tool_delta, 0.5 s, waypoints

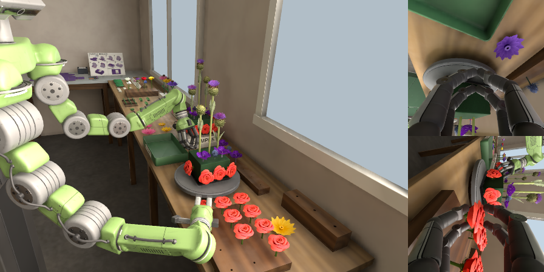R 26 594 744, 8 29 95, 2 -96 29, 24, tips 19 -19 147, 18 21 146, -18 21 146, -18 -19 147. L -36 570 1173, 34 88 -32, 71 -1 71, 0, tips 19 8 146, 18 -5 146, -18 -6 146, -18 7 146. Base. Camera 1530, 2 40 92, 100 -4 0

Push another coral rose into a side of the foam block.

R501501501501499501496t499499500i500495500m500496500r500502500 L500500500t500497500i500504499m500504499r500496499 B500500500
